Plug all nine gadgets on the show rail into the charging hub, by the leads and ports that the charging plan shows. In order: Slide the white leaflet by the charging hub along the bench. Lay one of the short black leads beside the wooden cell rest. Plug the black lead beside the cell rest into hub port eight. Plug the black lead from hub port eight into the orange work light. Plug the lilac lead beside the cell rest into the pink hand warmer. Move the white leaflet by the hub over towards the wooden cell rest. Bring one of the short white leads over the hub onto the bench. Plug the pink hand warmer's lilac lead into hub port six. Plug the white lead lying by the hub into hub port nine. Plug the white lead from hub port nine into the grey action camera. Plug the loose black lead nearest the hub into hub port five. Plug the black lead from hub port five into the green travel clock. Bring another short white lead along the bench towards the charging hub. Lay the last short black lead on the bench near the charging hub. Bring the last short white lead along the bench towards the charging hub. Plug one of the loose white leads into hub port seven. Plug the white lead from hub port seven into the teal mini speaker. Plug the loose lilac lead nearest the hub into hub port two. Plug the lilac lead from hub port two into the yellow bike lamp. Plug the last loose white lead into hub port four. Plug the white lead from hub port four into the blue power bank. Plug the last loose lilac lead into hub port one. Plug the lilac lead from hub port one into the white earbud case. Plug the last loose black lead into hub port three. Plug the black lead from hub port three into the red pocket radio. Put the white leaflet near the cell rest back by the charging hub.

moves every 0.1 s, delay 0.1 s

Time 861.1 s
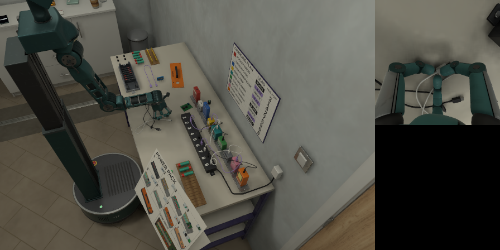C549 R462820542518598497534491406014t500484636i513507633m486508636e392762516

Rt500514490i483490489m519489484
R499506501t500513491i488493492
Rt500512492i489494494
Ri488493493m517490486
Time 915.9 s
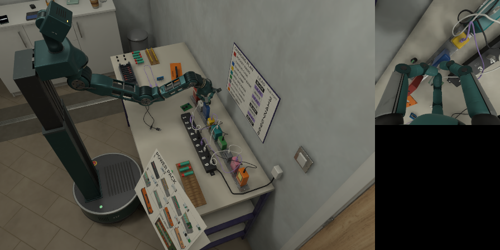C549 R530782540520598504418519445005t500492636i512507653m491505637e443754521

R499501500i490494495
R498501500
hold
R500501501
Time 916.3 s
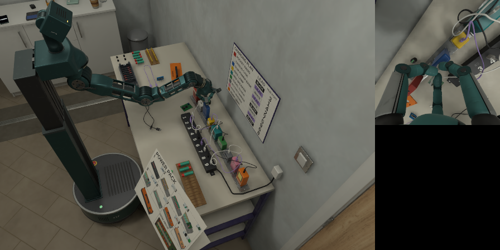C549 R530782540520598504418519445004t500492636i510506652m491505637e443755521

hold
R500501501
R500501501
hold
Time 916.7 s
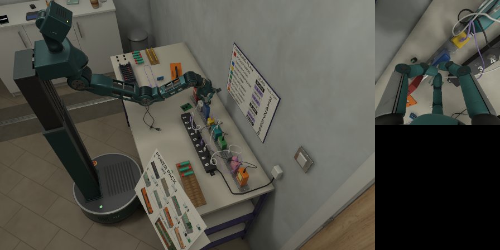C549 R530782540520598504418519445004t500492636i510506652m491505637e443755521

hold
R500501501500498500500
R500500501500495500500
R500500501501494501500
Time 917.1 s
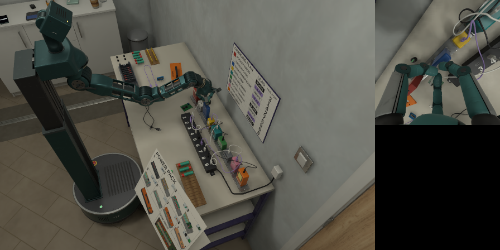C549 R530783541520598505420519444004t500492636i510506652m491505637e443755521

R500500500502495501500
R501501500503497501500
R501501499504498502500i501500500
hold
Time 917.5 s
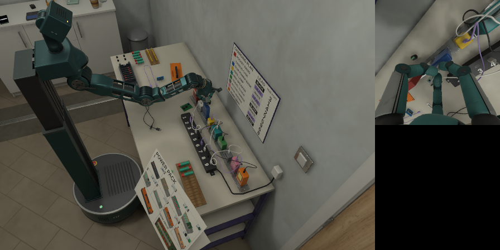C549 R530782541518598509423520439004t500492637i510506653m491505637e444753520

Ri501501500
hold
R500501500i499499499
Ri498499499
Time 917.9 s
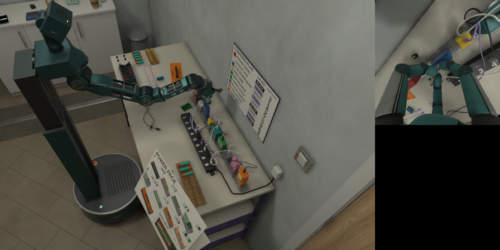C549 R530783541517598511423520439005t500492637i512507653m491505637e445752519

R501501499503500501500
R501501498505500502500
R502502497507501503500
R502502497507501503500
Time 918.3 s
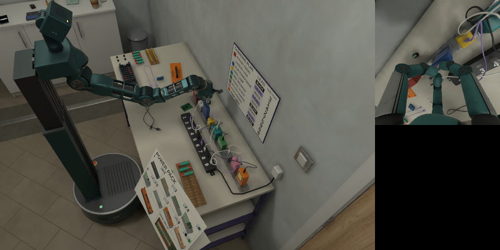C549 R530782541515598515423521440005t500492636i511507652m491505637e445752518

R502503497507500503500
R501503497506500503500
R501504498504500503500
hold
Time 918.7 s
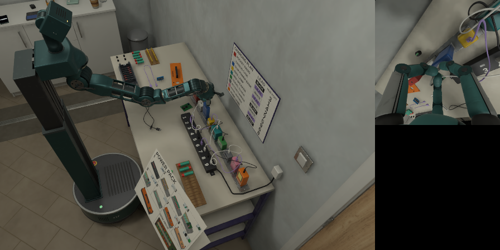C549 R530782540511596524421524443005t500492636i511507652m491505637e446749514

hold
hold
Ri508504499
hold
hold
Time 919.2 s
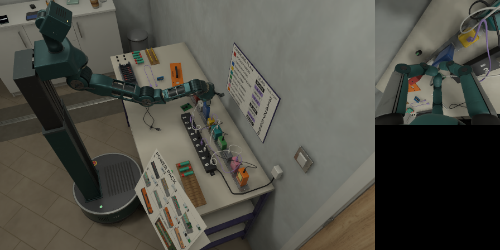C549 R530782540511596525421524443006t500492636i512507652m491505637e447748514

Ri509505501
Ri506503501
hold
hold
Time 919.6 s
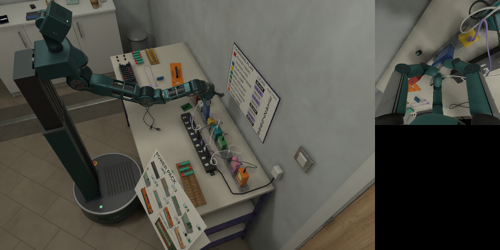C549 R530783540511596525421524443013t500492636i522513652m491505637e447748514

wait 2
R501503499500500500500
R501502498501500501500
R501502498501498501500
R502501499501497500500
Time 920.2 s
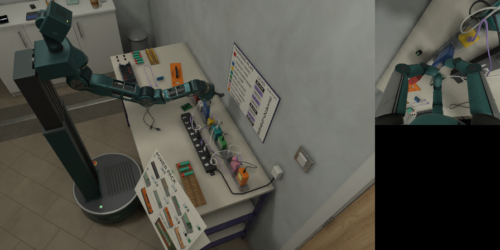C549 R530783540510596526421524443014t500491636i523513652m491505637e447748514

R501502499500501500500
R501502499500505500500
R500502500500503500500
R500503500500499500500
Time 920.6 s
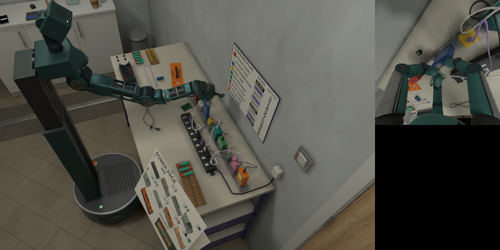C549 R531782539510596526421524444014t500491636i523513652m491505637e447748513

R501504499501498501500
R501504498
R501505498
hold
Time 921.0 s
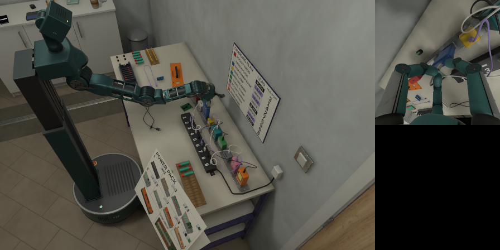C549 R531783540509596528421524443014t500492636i523513652m491505637e447747513

hold
R500504499
R500502499
R501502499500500499500
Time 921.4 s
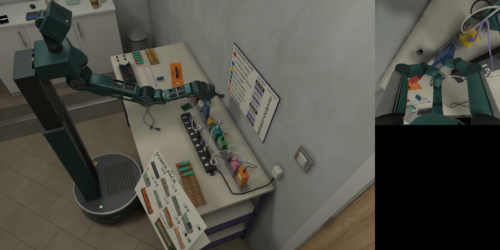C549 R530783540509596528421524443014t500492636i523513652m491505637e447747513

R501501499501500497500
R500501498501501497500
R500501499501501497500
R500501499501500497500
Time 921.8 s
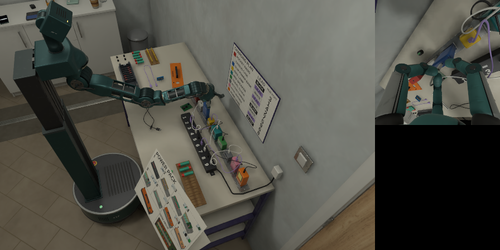C549 R530783539512595529422527444014t500492636i523513652m491505637e446750512

R500501500501500497500
hold
R501502500
R501503500
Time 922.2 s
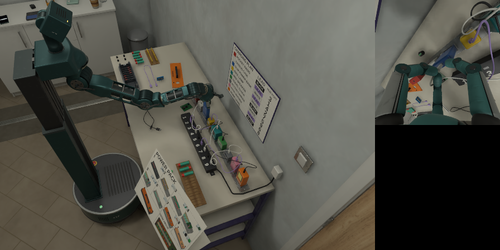C549 R530782539516594530422531445014t500492636i523513652m491505637e445753512

R500503499500500501500
hold
hold
R501503500
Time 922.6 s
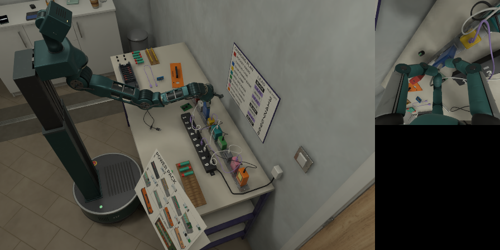C549 R530783539515594530422530445014t500491636i523513652m491505637e445753512

hold
R501503500499499501500
R501503500499497502500
R501502500498494503500
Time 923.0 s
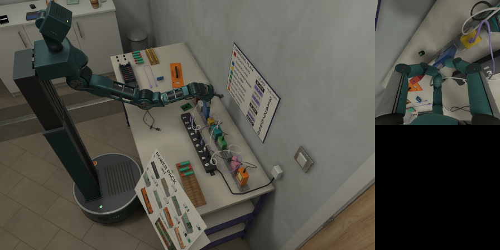C549 R530783539515594530422530445014t500492636i523513652m491505637e445752512

R501502499498492502500
R501502500499492501500
R500502499500499501500
R500502499500507501500
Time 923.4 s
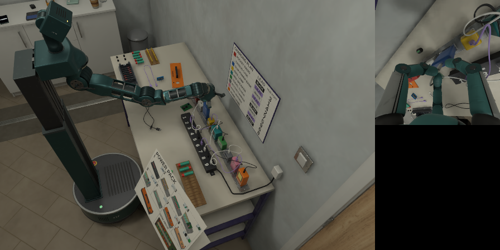C549 R531783539509595530427527437014t500492636i523513652m491505637e448746512

R500502500500511500500
R499502501500512500500
R499503500499511500500
R500503499499509500500
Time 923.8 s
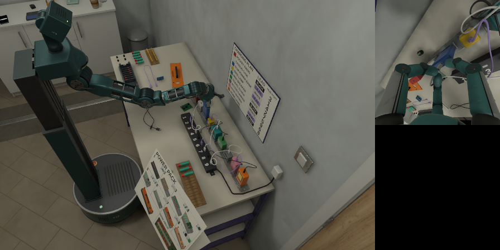C549 R530783539512595529420527446014t500492636i523513652m491505637e446751513

R500503499500502500500
R501503500500496500500
R501503499500492500500
R501503499500492500500
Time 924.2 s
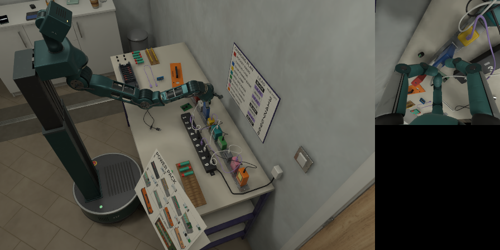C549 R530783539514595528418527450014t500492636i523513652m491505637e445752513

hold
hold
hold
R501503499503500502500
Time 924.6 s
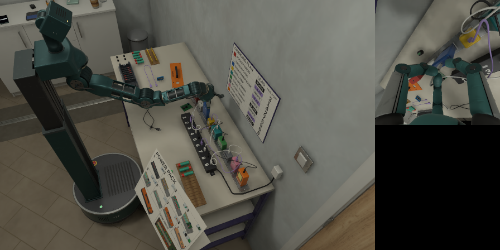C549 R530783539512595529422527444014t500492636i523513652m491505637e446750512

R502503497507500504500
R502503495510500504500
R502503495511500504500
R502504495511500504500
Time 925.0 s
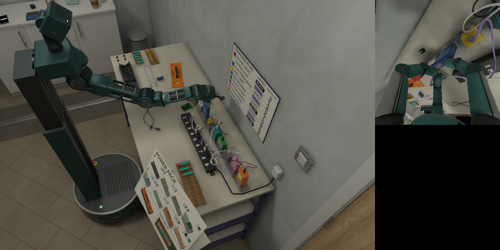C549 R531783539509592537421529446014t500492636i523513652m491505637e447748510

R502504496510500504500
R501504497507500503500
hold
hold
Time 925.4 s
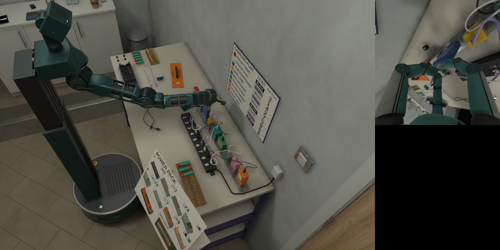C549 R531783538504587549419532451014t500492636i523513652m491505637e449743506

hold
hold
R500502502500500499500
R499502503500500498500
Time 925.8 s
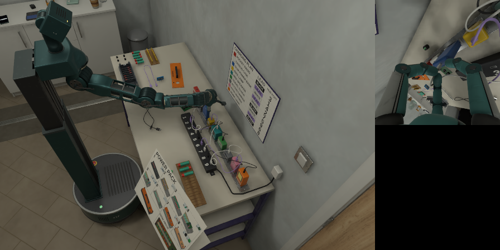C549 R531783537504587550419532451014t500492636i523513652m491505637e449742505

R499502504499500498500
R498502504499500498500
R498502505500500497500
R499502504
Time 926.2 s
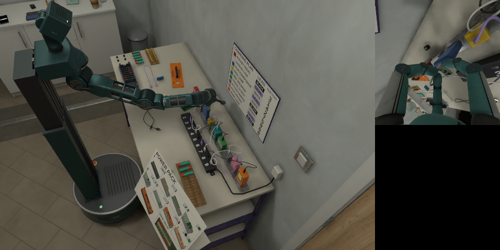C549 R531783539507587549420534451014t500492636i523513652m491505637e447747506

R499502503
hold
hold
hold
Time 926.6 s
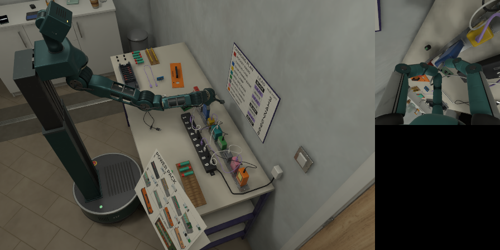C549 R530783539509586550421536451014t500492636i523513652m491505636e446749507

R500502503494500498500
R499501505489501496500
R498501507486502495500
R498501506486503495500
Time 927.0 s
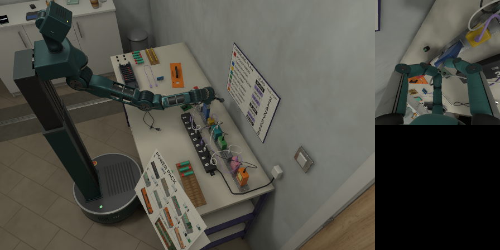C549 R530783540511590543422535449014t500491636i523513652m491505636e445751509

R498501505487503495500
R499501504488502496500
R499501503489501497500
R499501503491501498500
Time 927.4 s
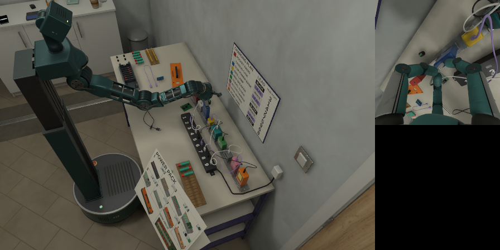C549 R529783541519595525422530446014t500492636i523513652m491505636e443756515

R500501502494500498500
R501501501498500499500
hold
hold
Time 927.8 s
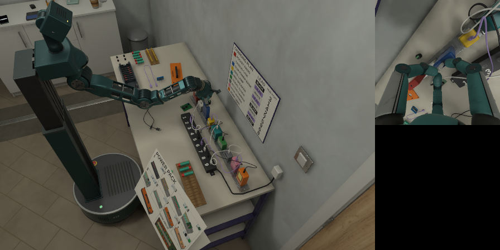C549 R529783542522596517422527443014t500492636i523513652m491505636e442757518

R501501498505500502500
R501501496511500504500
R502501495514500506500
R503502495514500506500
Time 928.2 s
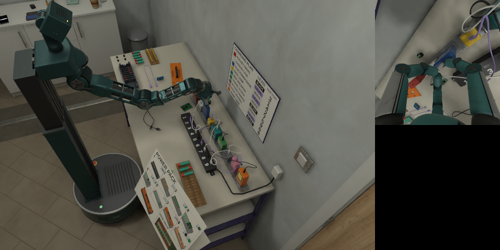C549 R529783542519595524421529446014t500492636i523513652m491505636e443756516

R503503496512500506500
R502503496511500506500
R501504498509499505500
R501505498508499504500
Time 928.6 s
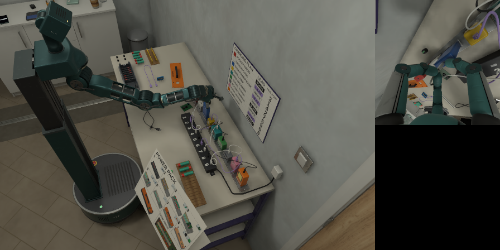C549 R530783541511591540419532451014t500492636i523513652m491505636e445752510

R501506499
hold
hold
hold
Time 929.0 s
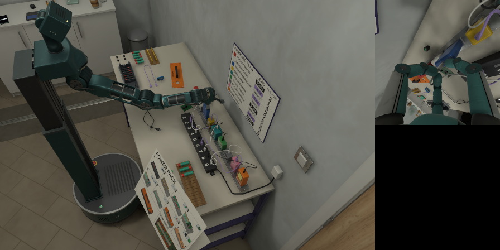C549 R530783540508588547418533453014t500491636i523513652m491505636e446749508

R500504501
R500502500
R501501500
R501500500
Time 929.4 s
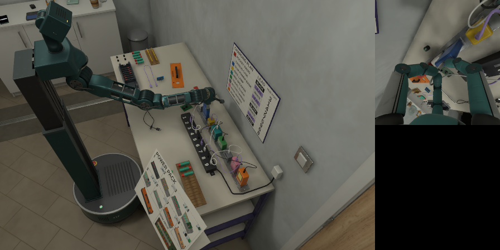C549 R530783540508588547418533453014t500491636i523513652m492505636e446749508

R500500501498500500500
R499500501497500499500
hold
R500500501499500499500
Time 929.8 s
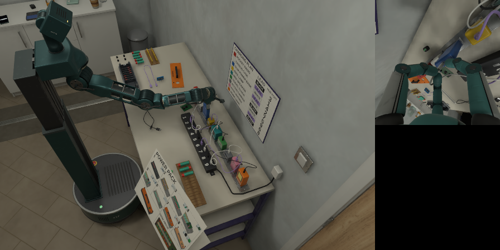C549 R530783540508589545418532452014t500491636i523513652m492505636e446750509

hold
hold
hold
R500502500
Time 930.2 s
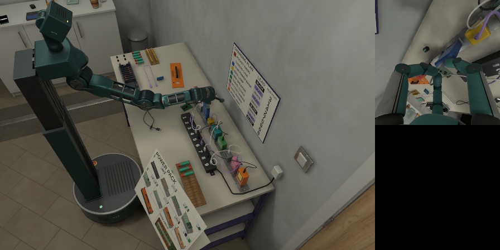C549 R530783540509589544419532452014t500491636i523513652m492505636e446750509

R500503500
R500505501
R500506501
R500507502500497501500
R500508502500495501500
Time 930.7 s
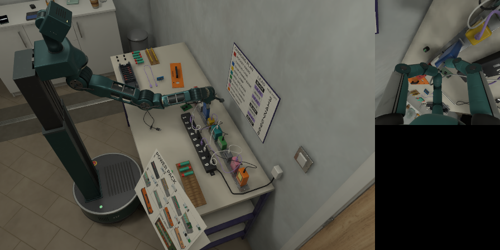C549 R530783540510589544419532452014t500491636i523513652m492505636e446750509

R502508501499499502500
R503508499498504504500
R502508498499508502500
R499509496500508499500
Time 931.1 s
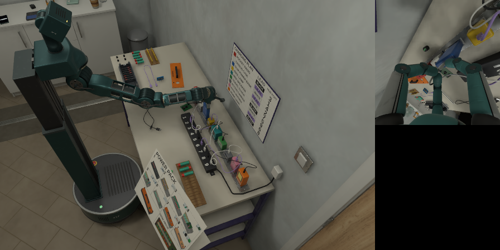C549 R530783541507590543419530450014t500491636i523513652m492505636e447747509

R497509497501502497500
R497509498500495498500
R500509500500491500500
R503509502499491502500
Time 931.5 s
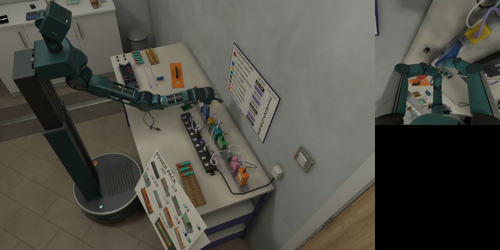C549 R530783540512589544418534453014t500491635i523513652m491505636e445753509

R503509501499498503500
R501508499499505503500
hold
hold
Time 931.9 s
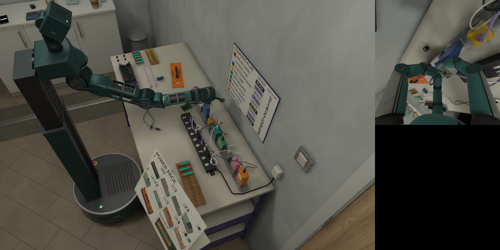C549 R530784541508589544419532450014t500491635i523513652m491505636e447748509

hold
R500505499
R500503499500500500500
R500500499
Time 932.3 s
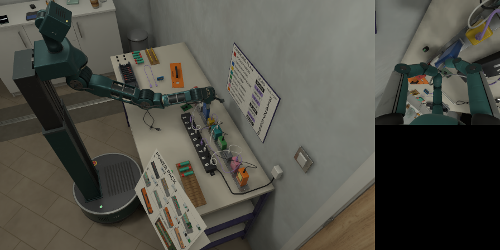C549 R530784541508590544418531451014t500491635i523513652m491505636e446749509

R500499499
R500498499
R500497499
hold
